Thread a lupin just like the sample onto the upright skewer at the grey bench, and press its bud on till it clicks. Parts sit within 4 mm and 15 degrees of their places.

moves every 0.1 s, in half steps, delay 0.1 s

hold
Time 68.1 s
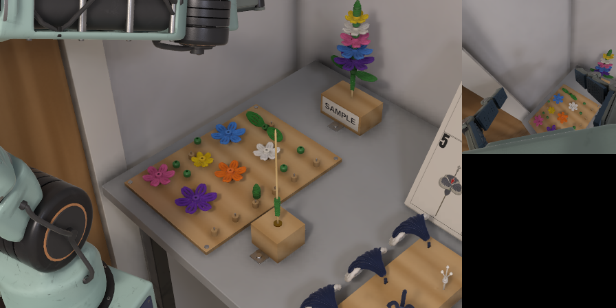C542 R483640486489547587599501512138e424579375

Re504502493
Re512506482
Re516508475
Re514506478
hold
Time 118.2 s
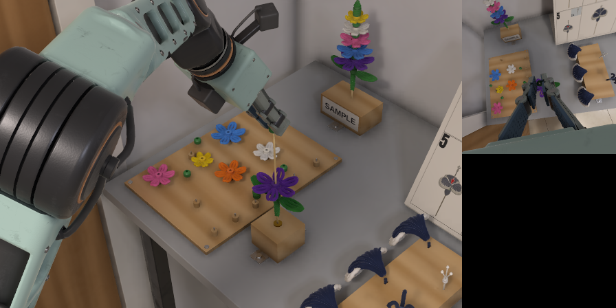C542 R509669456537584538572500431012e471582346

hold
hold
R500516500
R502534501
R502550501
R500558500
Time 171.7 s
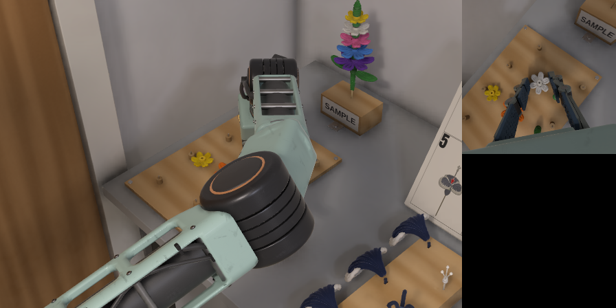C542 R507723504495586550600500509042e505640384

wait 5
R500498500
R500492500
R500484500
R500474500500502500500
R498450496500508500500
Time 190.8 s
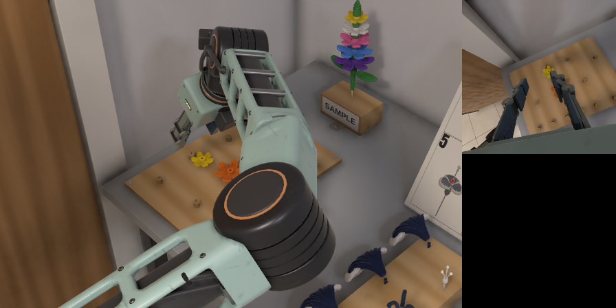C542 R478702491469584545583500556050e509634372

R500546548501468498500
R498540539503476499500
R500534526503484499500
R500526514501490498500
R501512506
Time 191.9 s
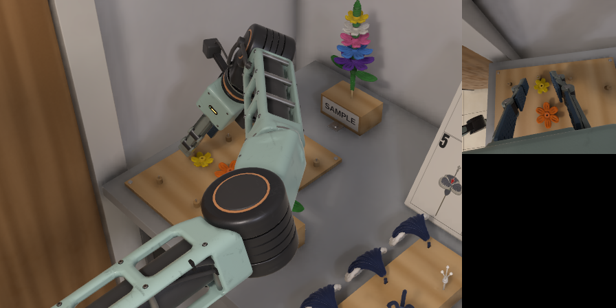C542 R478716503457584535563500578051e503653391

R503510495
R503522495
R501530498
R502532501
R502528501
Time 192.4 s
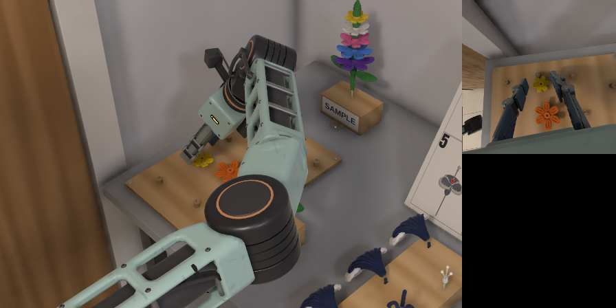C542 R478721503457584535563500578051e503655391

R500520500
R500512500
hold
hold
hold
R500500500500500500483
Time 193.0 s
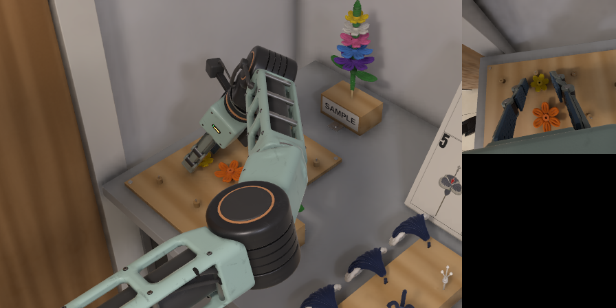C542 R479725503458584535563500578051e503657391

hold
hold
hold
hold
hold
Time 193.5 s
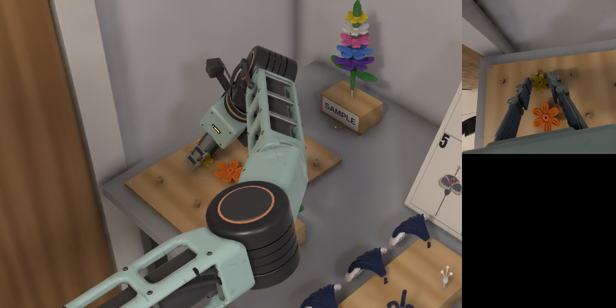C542 R479725503458584535563500578036e503657391

hold
hold
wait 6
R500496500
R500492500
R500486500
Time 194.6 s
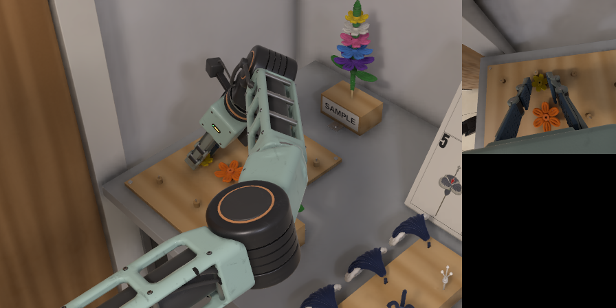C542 R479724503457584535563500578034e503657391

R501476498500502500500
R503456492500512500500
R505438484500524500500
R510434470500532500500
R512442460500536500500
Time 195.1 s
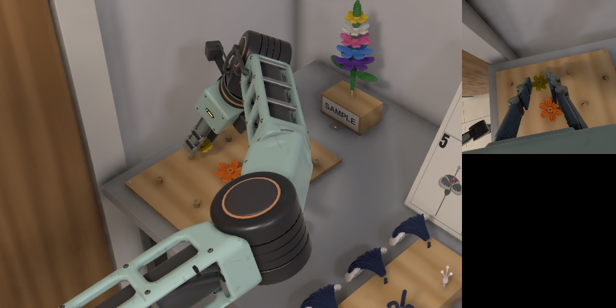C542 R480713500462584540572500569034e506650386

R513450454500536500500
R513456454499536502500
R513462454499536502500
R513464454499536502500
R512466455499536502500
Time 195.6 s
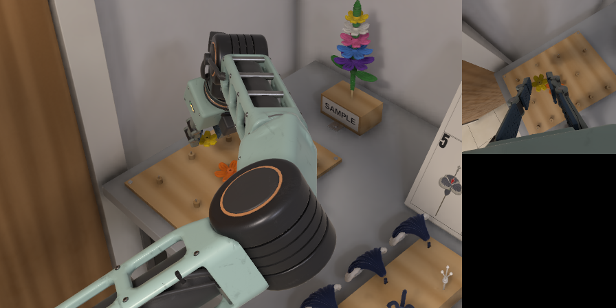C542 R483701488478584550592500540034e509629368

R512468455498538499500
R511468457498536499500
R510466459499536502500
R513466458499538502500
R511466457498538499500
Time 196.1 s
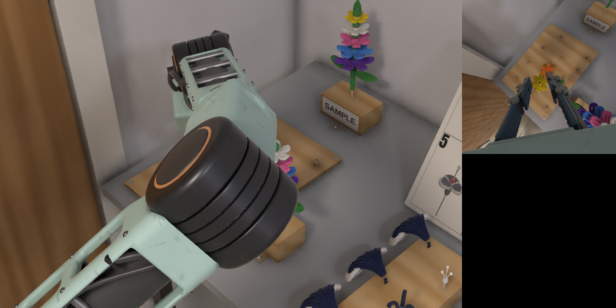C542 R486691476497584555600500505034e499607356

R510466459498536499500
R513466458500536500500
R514464457499536502500
R514462457497538501500
R518462457498538499500
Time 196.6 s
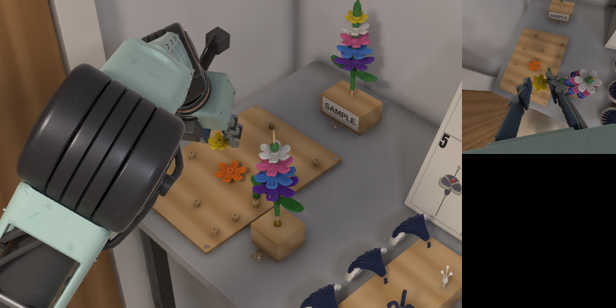C542 R490681464516584552596500471034e480588348

R520460458498538499500
R528456456498538499500
R534456458500536500500
R538462467500530500500
R537468476498524499500
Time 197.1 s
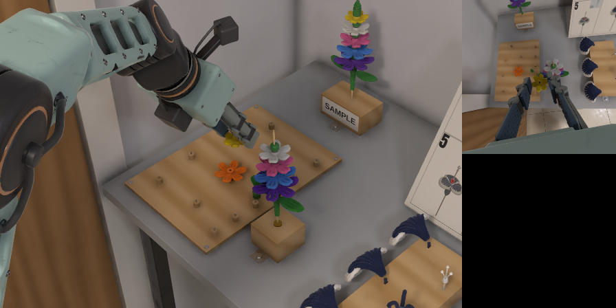C542 R497670453533584544580500440034e460578343

R533476486498516499500
R525484490500512500500
hold
R503498499
hold
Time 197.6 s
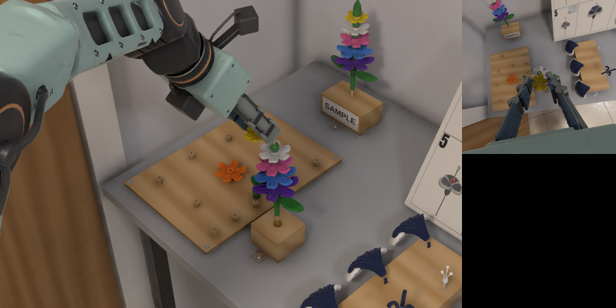C542 R503665450538584539572500431034e456576342

hold
R510502511
R517502521
R523504524
R522502521
R515500517
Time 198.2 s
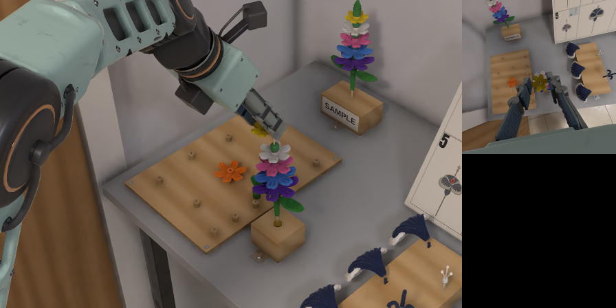C542 R506666453538584539572500431034e461578345

R508500510
R502502504
R500504500
R500508500
R500510500
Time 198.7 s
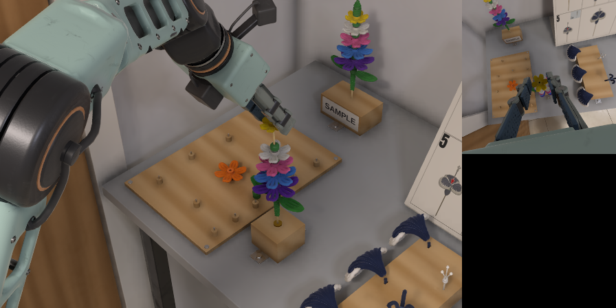C542 R508666456538584539572500431034e465580346

R500512500
R501510498
hold
R500502500
hold
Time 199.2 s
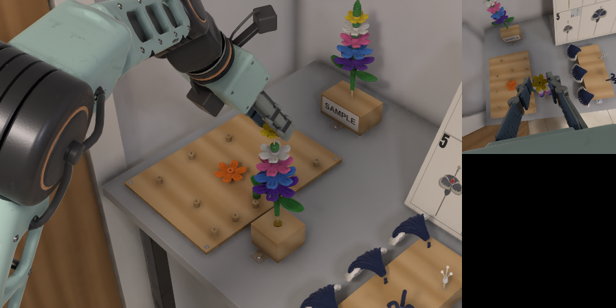C542 R509669455538584539572500431034e465580347

hold
R500510500
R502522501
R502522501
R501514498
hold
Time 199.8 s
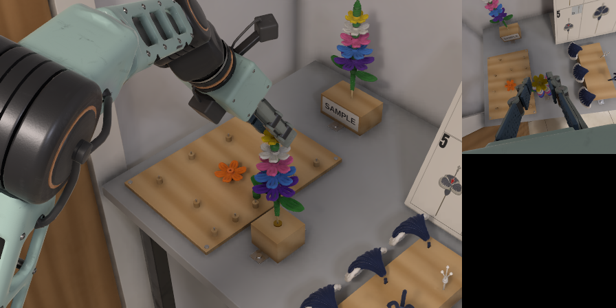C542 R509672456538584539572500431034e466581348

hold
R502500501
hold
hold
R500500500500500500518
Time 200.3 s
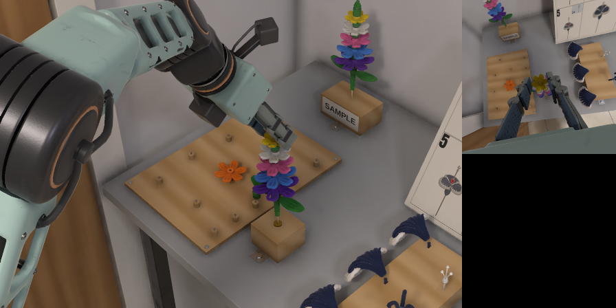C542 R509673456538584539572500431034e466581348

hold
hold
hold
hold
hold
R485494486
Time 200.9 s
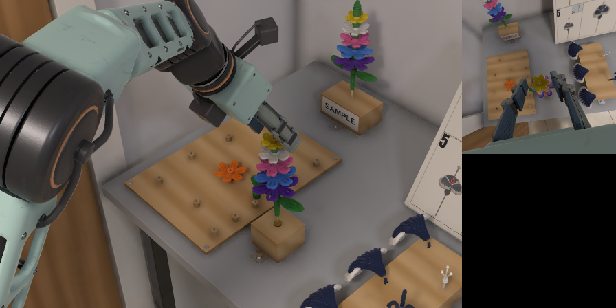C542 R509673456538584539572500431052e467581348

R467492474500502500500
R440506471501506498500
R424532482501508498500
R429552511501508498500e493502533
R442564541500508500500e544524562
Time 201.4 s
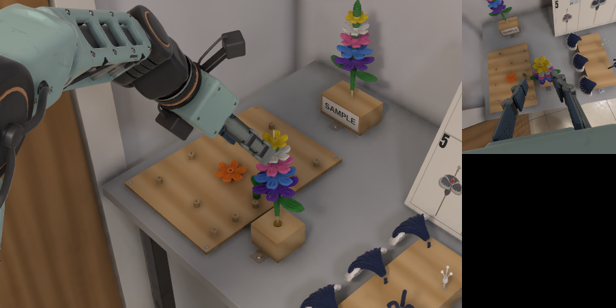C542 R497675451540583539570500428052e454576347

R459574564500510500500e564540589
R469576573501510498500e560552603
R484576576503510499500e551560605
R502578575503510499500e545566600
R525576568504510498500e540568585
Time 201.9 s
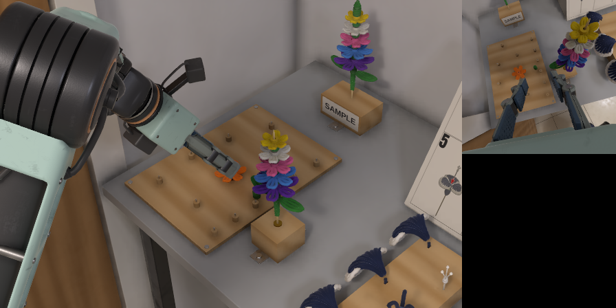C542 R487695467544582535563499422052e468588370

R547572557504508498500
R556558539503506499500
R553544525503504499500
R538534511503504499500
R524526504
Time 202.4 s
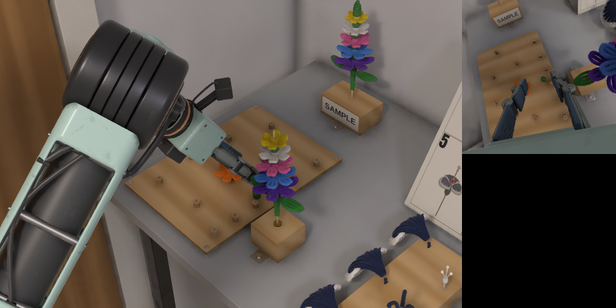C542 R497712480548581533557499418052e477604387

R511512502
hold
hold
hold
R502504501500500500474
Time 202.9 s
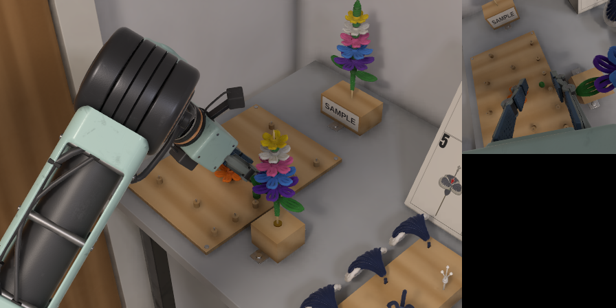C542 R500716481548581533556500417053e479606389

R503512499
R503522499
R500528500
R500528500
R500524500
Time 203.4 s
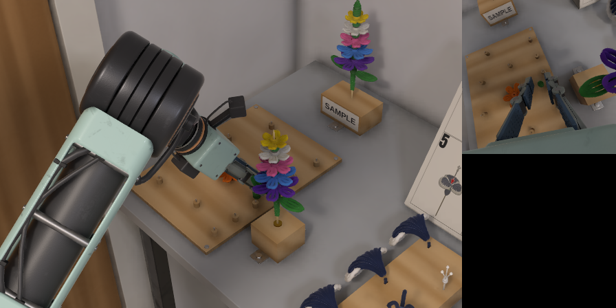C542 R501721481548581533556500417026e479608390

R500518500
R500510500
R500504500
hold
hold
hold
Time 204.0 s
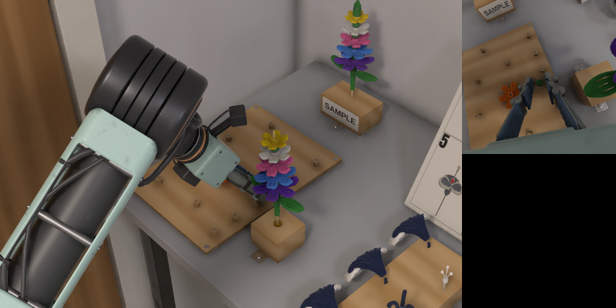C542 R501724481549581533556500417026e480610392

R500500500500500500473
hold
hold
hold
hold
hold
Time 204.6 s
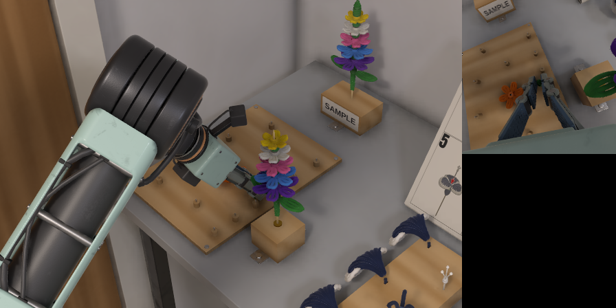C542 R501724481549581533556500417010e480610392

R500492500
R500480500
R497460501
R493438500500496500500
R485420497500494500500e488458464
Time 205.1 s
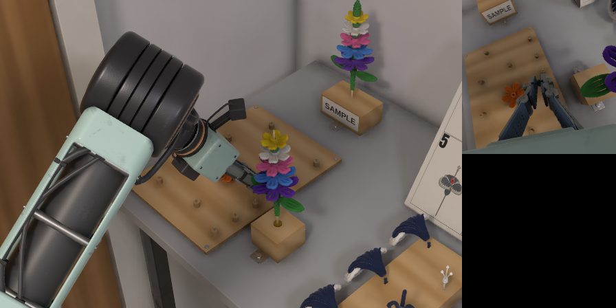C542 R500720481548581533556500417009e479608390

R474412493500494500500e482454458
R469412482498492499500e476448453
R469414470498492499500e470444443
R476416456497492501500
R483418446499490502500
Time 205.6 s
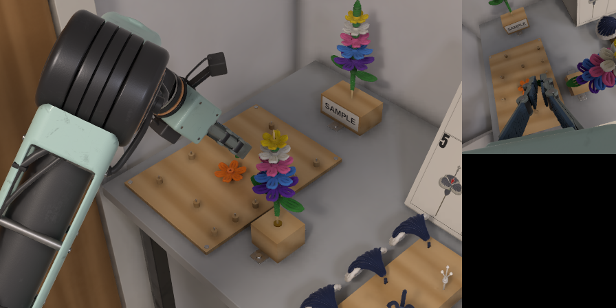C542 R494697477547581536562500421009e473594377

R494422439499490502500
R505426437498490499500
R520430437497492501500
R534436436499492502500e450466420
R544446443499492502500e457476434
